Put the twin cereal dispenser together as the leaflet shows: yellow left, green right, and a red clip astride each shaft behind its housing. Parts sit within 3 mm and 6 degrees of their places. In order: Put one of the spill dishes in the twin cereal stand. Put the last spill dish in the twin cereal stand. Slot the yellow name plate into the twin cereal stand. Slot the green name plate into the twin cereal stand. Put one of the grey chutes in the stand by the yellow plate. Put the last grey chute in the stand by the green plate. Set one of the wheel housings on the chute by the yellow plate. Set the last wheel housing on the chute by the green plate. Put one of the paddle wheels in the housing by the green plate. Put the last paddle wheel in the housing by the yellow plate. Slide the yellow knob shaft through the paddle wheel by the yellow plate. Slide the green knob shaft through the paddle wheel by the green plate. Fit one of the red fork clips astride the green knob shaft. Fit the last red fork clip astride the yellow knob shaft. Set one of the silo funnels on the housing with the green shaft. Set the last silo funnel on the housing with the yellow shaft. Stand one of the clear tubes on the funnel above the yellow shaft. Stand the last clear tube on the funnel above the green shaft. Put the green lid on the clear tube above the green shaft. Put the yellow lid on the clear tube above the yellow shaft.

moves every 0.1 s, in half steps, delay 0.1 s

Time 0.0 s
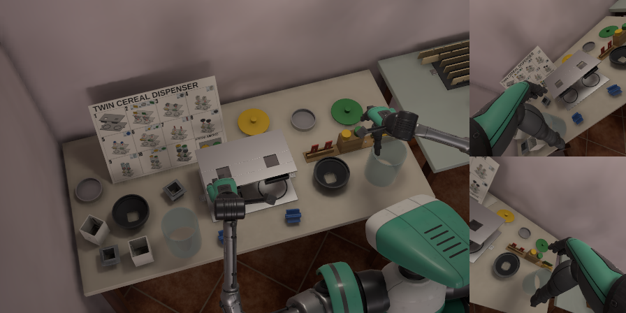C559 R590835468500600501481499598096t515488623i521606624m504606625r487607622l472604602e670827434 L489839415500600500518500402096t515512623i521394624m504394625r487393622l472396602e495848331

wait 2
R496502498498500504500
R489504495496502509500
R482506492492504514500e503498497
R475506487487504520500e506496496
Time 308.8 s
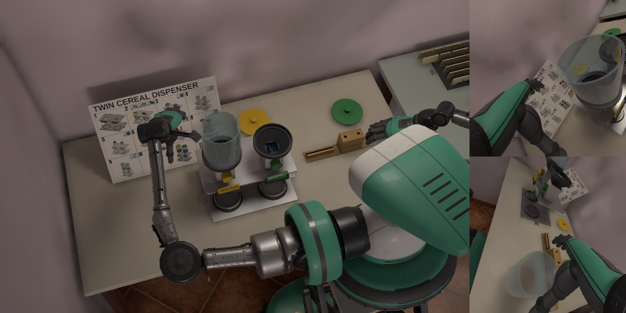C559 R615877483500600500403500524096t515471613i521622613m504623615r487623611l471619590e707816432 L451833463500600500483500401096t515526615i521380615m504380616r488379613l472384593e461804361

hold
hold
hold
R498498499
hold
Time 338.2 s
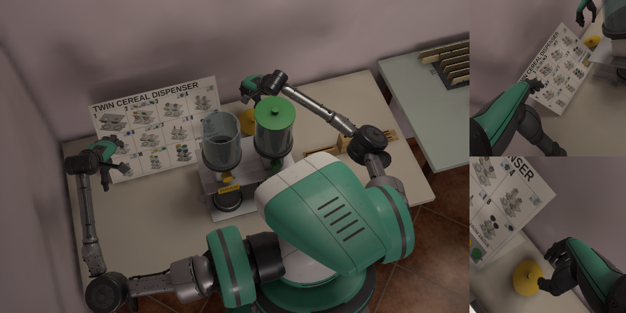C559 R505883533499600500444500583039t514520624i521574626m504575625r487575622l473576609e589848465 L403850451500600500483500401096t515526615i521380615m504380616r488379613l472384593e413837354

R509580515500506500500
R505562509500504500500
R503542503
R500520500
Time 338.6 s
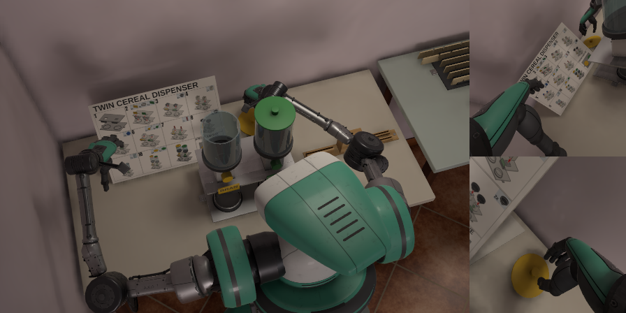C559 R507901537500600499449501586039t514520624i521574626m504575625r487575622l473576609e587853463 L403849451500600500483500401096t515526615i521380615m504380616r488379613l472384593e413837354

hold
hold
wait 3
R502500501
hold
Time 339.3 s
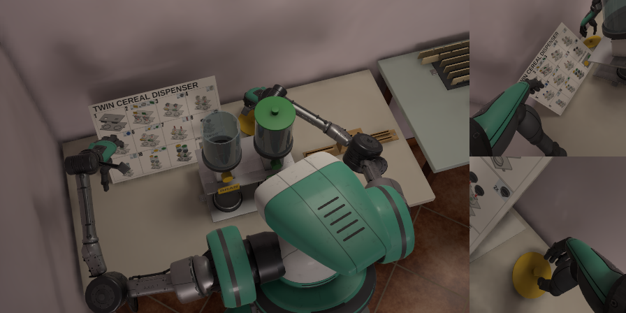C559 R507903537500600500449501586039t514520624i521574626m504575625r487575622l473576609e586854463 L403849451500600500483500401096t515526615i521380615m504380616r488379613l472384593e413837354

hold
hold
R503516499
R503534499502500501500
R500540500
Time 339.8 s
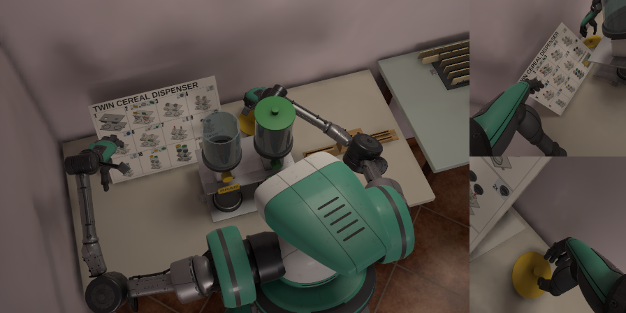C559 R507904537500600500449501586039t514520624i521574626m504575625r487575622l473576609e586855462 L403849451500600500483500401096t515526615i521380615m504380616r488379613l472384593e413837354

R498536499
R499530497
R501524498
R502512501
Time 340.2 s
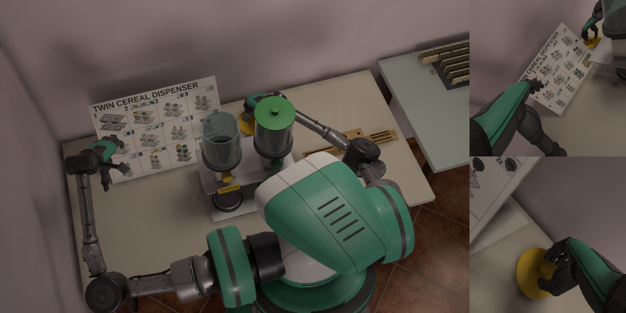C559 R507912537500600500449500586039t514520624i521574626m504575625r487575622l473576609e585858461 L403850451500600500483500401096t515526615i521380615m504380616r488379613l472384593e413837354

hold
R500500500
Rt501503500i500497500m500498500r500497500l500497500
Rt501509500i500491500m500493500r500492500l500492500
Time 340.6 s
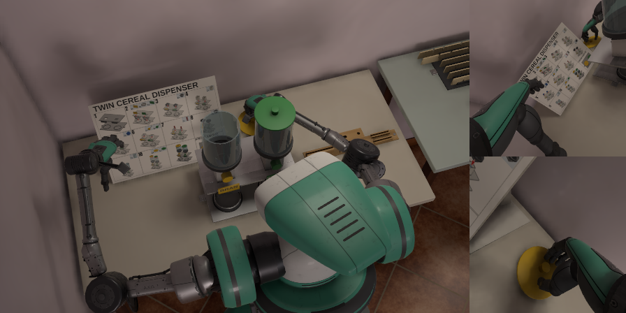C559 R508914537500600500449500586039t514520624i521574626m504575625r487574622l473576609e585858461 L403849451500600500483500401096t515526615i521380615m504380616r488379613l472384593e413837354

Rt500512500i500488500m500489500r500488500l500488500
Rt500511500i500488499m500489500r500488500l500488500
Rt500508500i500494499m500490500r500495500l500495500
Rt500498500i500499500m500496500r500496500l500496500
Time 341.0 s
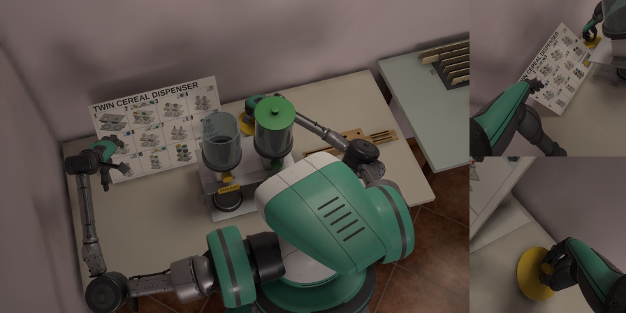C559 R507914537500600500449500586017t515530625i522563626m504563625r487561622l472563609e585859461 L403850451500600500483500401096t515526615i521380615m504380616r488379613l472384593e413837354

Rt500501499i499498499m500501500r500496500l500496500
Rt501507498i499496499m500501500
Rt501513497i499494499m500499499
Rt501514496i500493498m500497499
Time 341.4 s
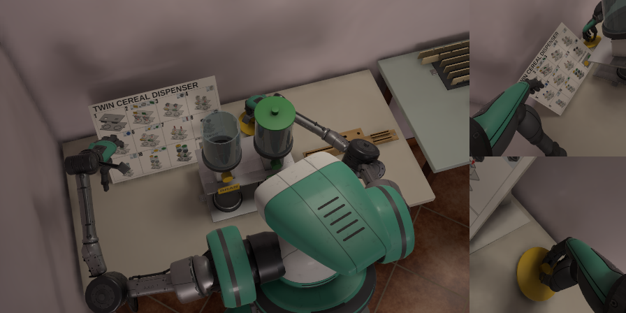C559 R507914537500600500449500586016t515531624i521563625m504562625r487557622l472559609e585859461 L403850451500600500483500401096t515526615i521380615m504380616r488379613l472384593e413837354

Rt501510497m500498499
Ri500491498m500497499r500499500l500499500
hold
hold
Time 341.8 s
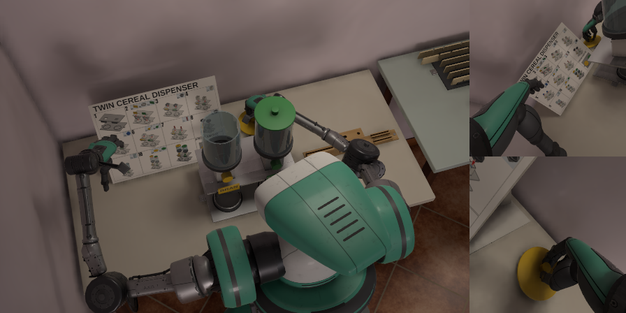C559 R507914537500600500449500586014t515533624i522562626m504562625r487557622l472558609e585859461 L403850451500600500483500401096t515526615i521380615m504380616r488379613l472384593e413837354

R500478500
R501454498t501511497i499492497
R497428497500496500500m500497499e516472513
R493410491500492500500e517464516
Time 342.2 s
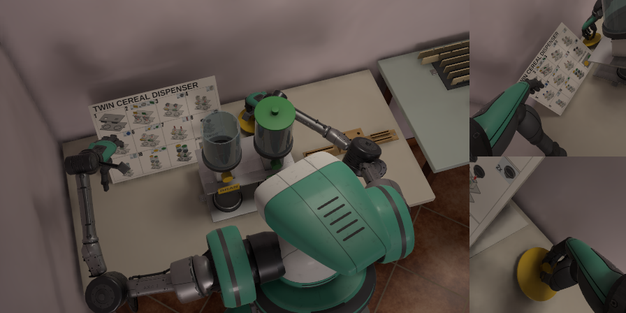C559 R507908537500600500449500586013t514533624i521562626m504561625r487556622l472558609e586857461 L403850451500600500483500401096t515526615i521380615m504380616r488379613l472384593e413837354

R489396485500488500500
R489392480500486500500
R486388477500484500500
R487388475498484499500
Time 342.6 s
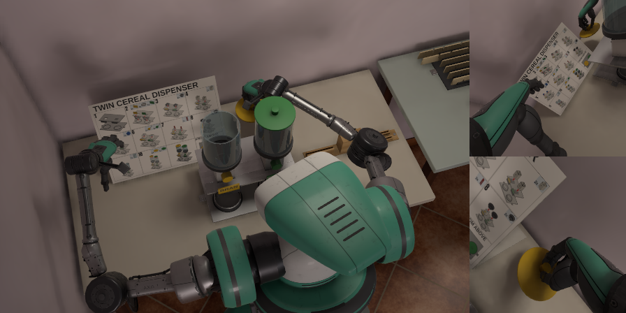C559 R505886533500600501441499581013t514533624i521562626m504561625r487556622l472558609e589850465 L403849451500600500483500401096t515526615i521380615m504380616r488379613l472384593e413837354

R488390473498484499500
R487392468500484500500
R486392466500482500500e496452509
R485392463500482500500e490448509
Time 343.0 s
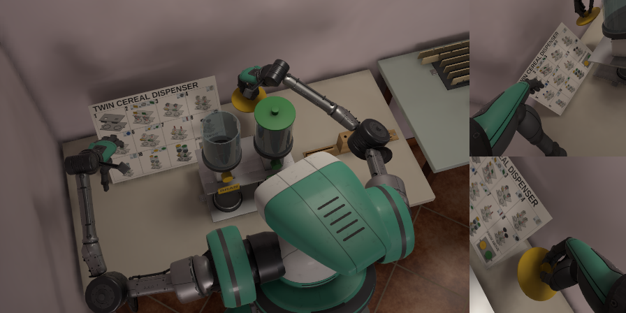C559 R502863527500600501432499573013t514533624i521562626m504561625r487556622l472558609e589842467 L403850451500600500483500401096t515526615i521380615m504380616r488379613l472384593e413837354

R485392463498482499500e487448505
R485394459498480499500
R484396456500480500500
R485398454500480500500
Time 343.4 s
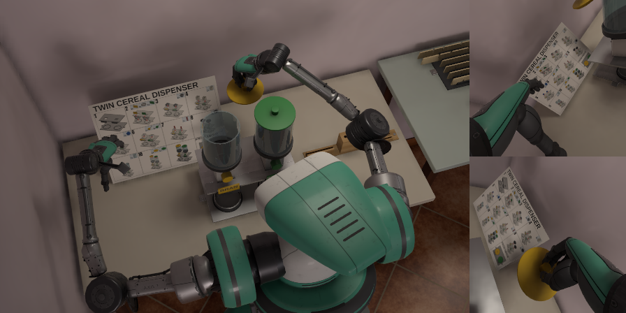C559 R499840518500600500422500563013t514533624i521562626m504561625r487556622l472558609e586831468 L403850451500600500483500401096t515526615i521380615m504380616r488379613l472384593e413837354

R483400447500476500500
R481404442500474500500
R477410436500472500500
R476418429500470500500
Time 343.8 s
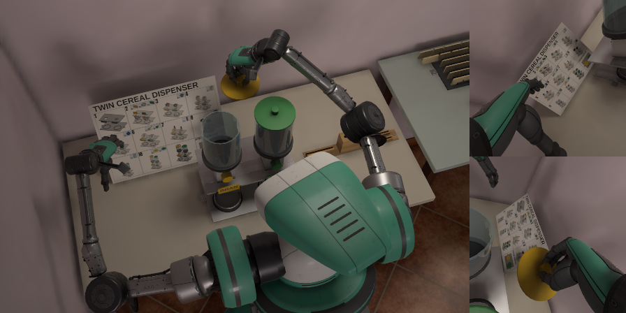C559 R495819507500600501412500548013t514533624i521562626m504561625r487556622l472558609e581821468 L403849451500600500483500401096t515526615i521380615m504380616r488379613l472384593e413837354

R475432417500466500500e473460491
R472446408497462501500e487460490
R469464400497462501500e486470492
R470478398500464500500e488482493
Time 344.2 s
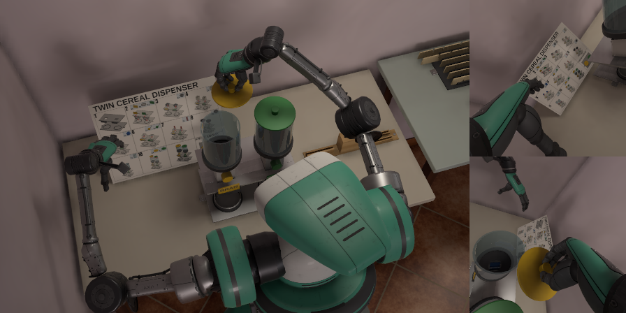C559 R489806488500600501403500523013t514533624i521562626m504561625r487556622l472558609e576812466 L403849451500600500483500401096t515526615i521380615m504380616r488379613l472384593e413837354

R470500402500468500500e491492496
R474514415499472502500e496504500
R485528444497482501500
R493534471498492499500
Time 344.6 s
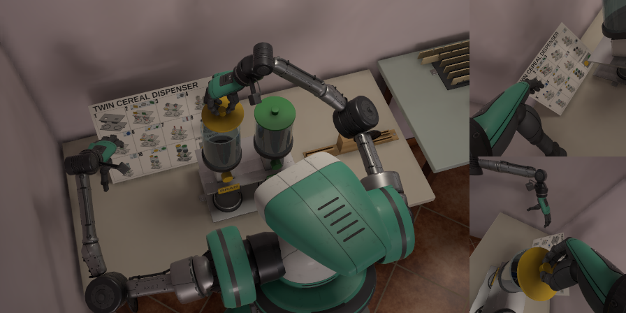C559 R484807468499600501400499501013t514533624i521562626m504561625r487556622l472558609e574809465 L403850451500600500483500401096t515526615i521380615m504380616r488379613l472384593e413837354

R498520490
hold
hold
hold
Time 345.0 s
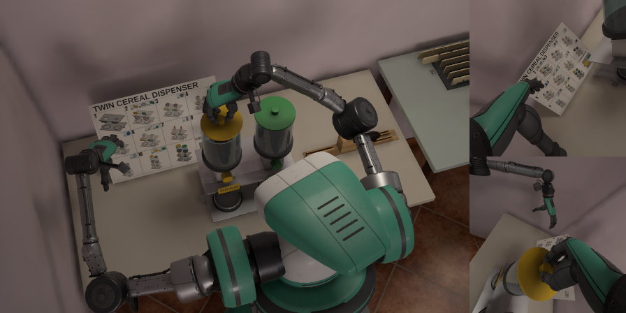C559 R483810466500600501400500499013t514533624i521562626m504561625r487556622l472558609e574813465 L403849451500600500483500401096t515526615i521380615m504380616r488379613l472384593e413837354

R500500500
R499504502498498504500
R497508501498498506500
R496510500498500506500
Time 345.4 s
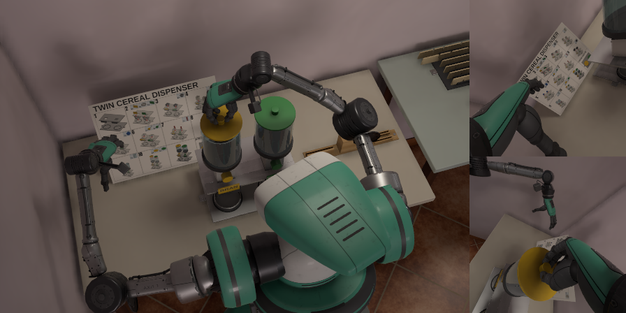C559 R483811466498600500400498498013t514533624i521562626m504561625r487556622l472558609e574813466 L403850451500600500483500401096t515526615i521380615m504380616r488379613l472384593e413837354

R496508500498500504500
R497508501498500504500
R500510500t502510498i499491497
R500510500
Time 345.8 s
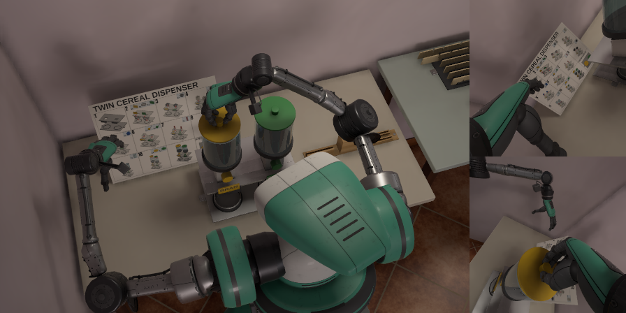C559 R482813467495600499400495498013t514533624i521562626m504561625r487556622l472558609e575816466 L403850451500600500483500401096t515526615i521380615m504380616r488379613l472384593e413837354

R500508500
R501508498
R503508499
R503508499
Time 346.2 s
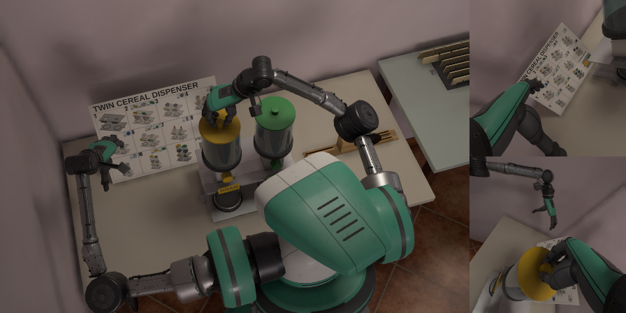C559 R482815466495600499400495498013t515532624i521561625m504560625r487556622l472558609e576818467 L403850451500600500483500401096t515526615i521380615m504380616r488379613l472384593e413837354

R501506498
hold
R500498500
hold
hold
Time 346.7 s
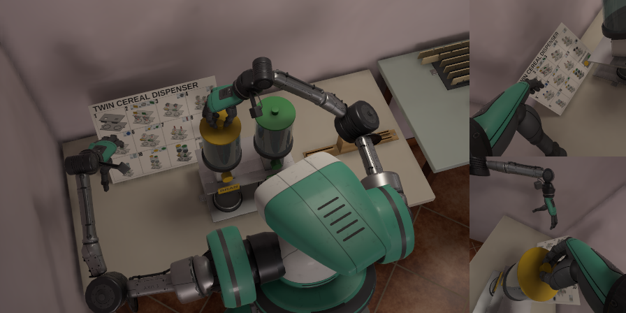C559 R482816466495600499400495498013t515533624i521561625m504560625r487556622l472558609e576818467 L403849451500600500483500401096t515526615i521380615m504380616r488379613l472384593e413837354

hold
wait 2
Rt500506498i500495498m500499499
Rt500501500i500499500m500499500
Rt500499500i500501500m500501500r500501500l500501500
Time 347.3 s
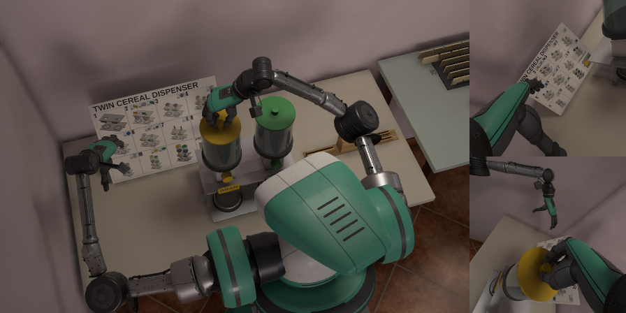C559 R482816466495600499400495498013t515533624i521562625m504561625r487556622l472558609e576818467 L403850451500600500483500401096t515526615i521380615m504380616r488379613l472384593e413837354

Rt500499500i500501500m500502500r500502500l500502500
Rt500498500i500502500m500503500r500503500l500503500
Rt500498500i500503500m500503500r500503500l500503500
Rt500493500i500507500m500507500r500510500l500509500
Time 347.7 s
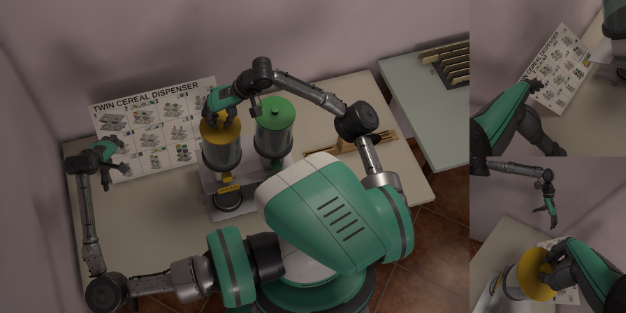C559 R482816466495600499400495498018t514530625i521564626m504563625r487558622l472560609e576818467 L403850451500600500483500401096t515526615i521380615m504380616r488379613l472384593e413837354

Rt501492500i500507500m500507500r500513500l501510500
Rl500510500
Rl500507500
hold
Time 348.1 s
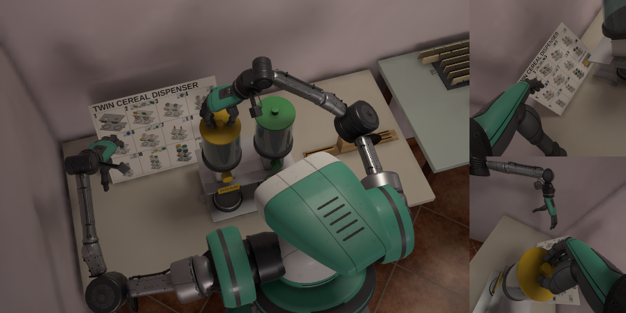C559 R482816466495600499400495498033t515523625i521571626m504570625r487571622l473571609e576818467 L403850451500600500483500401096t515526615i521380615m504380616r488379613l472384593e413837354

hold
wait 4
R500496500
R500484500
R500470500
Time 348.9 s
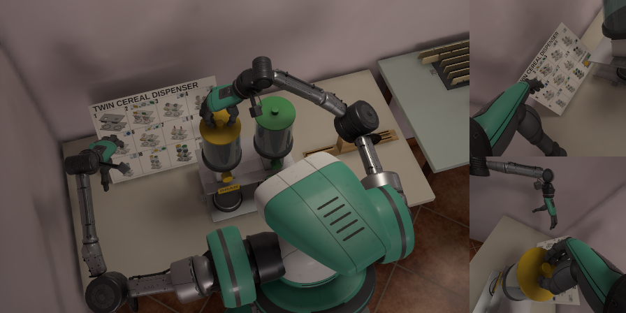C559 R482815467495600499400495498033t515522625i521571626m504571625r487572622l472574609e576818467 L403850451500600500483500401096t515526615i521380615m504380616r488379613l472384593e413837354

R503464499
R506464501
R514460504500502500500
R533460510500504500500
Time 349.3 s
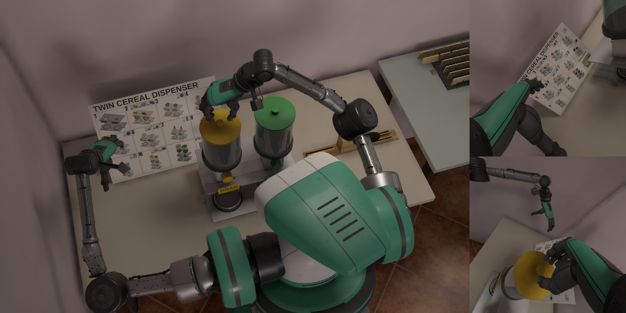C559 R483808467495600499400495498033t515522625i521571626m504571625r487572622l472574609e575814466 L403850451500600500483500401096t515526615i521380615m504380616r488379613l472384593e413837354

R563470516500508500500
R587482520501512498500
R599492523501514498500
R601498524499514497500e580512506
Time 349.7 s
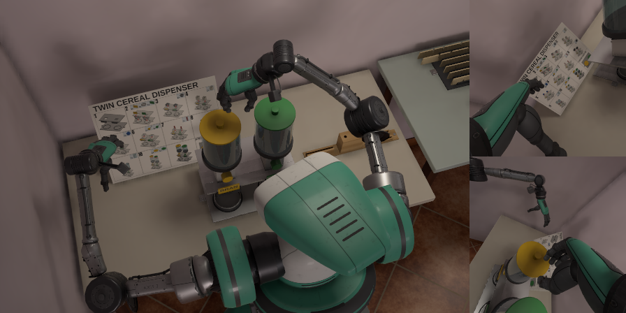C559 R497802470495600499400495505033t515522625i521571626m504571625r487572622l472574609e582813467 L403850451500600500483500401096t515526615i521380615m504380616r488379613l472384593e413837354

R603500523499516497500
R602500522500518496500
R602502522500516496500
R602504522499516497500
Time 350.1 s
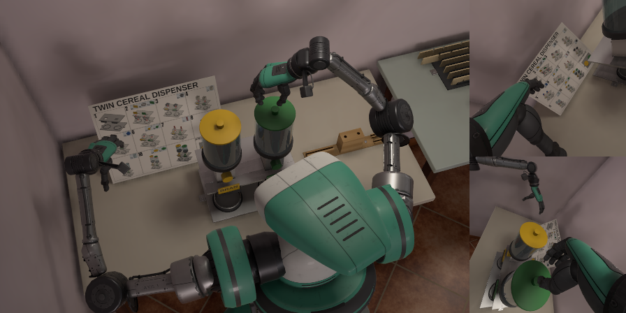C559 R519802475497600500402497518033t515522625i521571626m504571625r487572622l472574609e600816467 L403849451500600500483500401096t515526615i521380615m504380616r488379613l472384593e413837354

R602506522499516497500
R603506523500516496500
R601506524500516496500e575508471
R597506522499516497500e579498464
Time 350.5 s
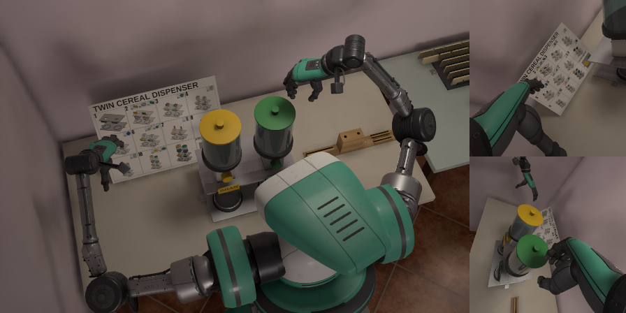C559 R541804480498600500404498530033t515522625i521571626m504571625r487572622l472574609e616820464 L403849451500600500483500401096t515526615i521380615m504380616r488379613l472384593e413837354

R590502519501514498500e573498462
R577502518501512498500e555500467
R557498514501510498500
R535500509499508497500
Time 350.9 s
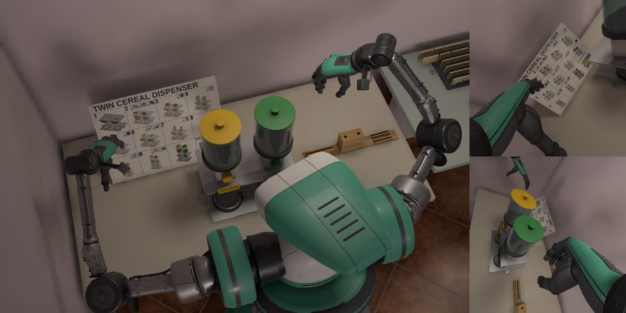C559 R559804485499600500408499539033t515522625i521571626m504571625r487572622l472574609e631820456 L404849451500600500483500401096t515526615i521380615m504380616r488379613l472384593e413837354

R514500502
hold
hold
hold
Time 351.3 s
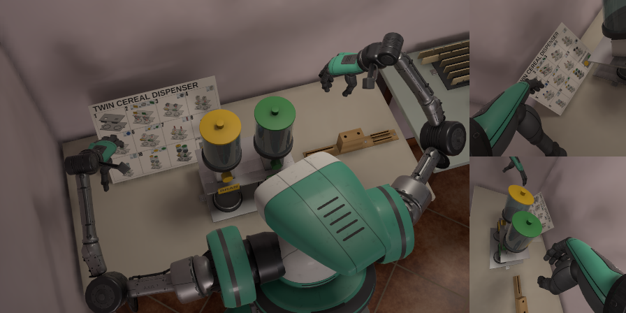C559 R562805485500600500409500541033t515522625i521571626m504571625r487572622l472574609e634820455 L403850451500600500483500401096t515526615i521380615m504380616r488379613l472384593e413837354

hold
hold
hold
hold
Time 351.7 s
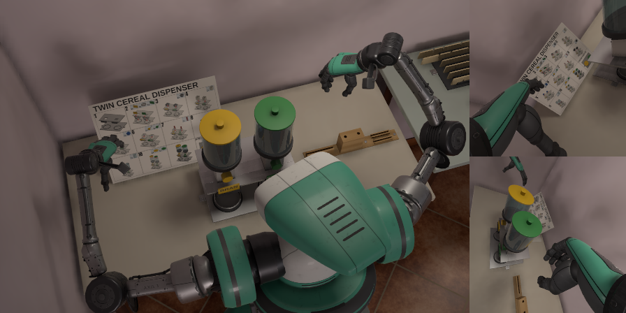C559 R562805485500600500409500541033t515522625i521571626m504571625r487572622l472574609e634820455 L403849451500600500483500401096t515526615i521380615m504380616r488379613l472384593e413837354

hold
hold
hold
hold
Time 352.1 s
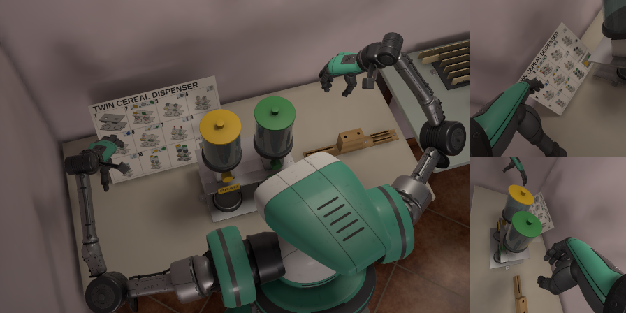C559 R562805485500600500409500541033t515522625i521571626m504571625r487572622l472574609e634820455 L403849451500600500483500401096t515526615i521380615m504380616r488379613l472384593e413837354

done
